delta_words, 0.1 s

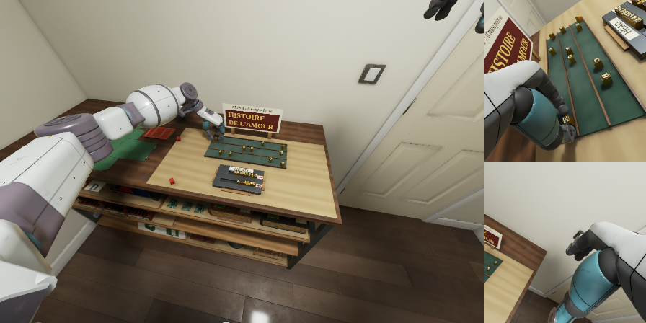R 395 44 406, 0 100 0, 20 0 98, 119, tips 21 -14 152, 30 130 154, 6 130 155. L -143 579 713, 0 100 0, -100 0 6, 10, tips 21 -37 153, 23 -80 154, 9 -54 92. Base. Head 12 47. Camera 626, 0 74 68, 100 0 0

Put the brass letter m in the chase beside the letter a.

R right 0 L right 0 close 5t500496500i500503500m500500500 B500500500
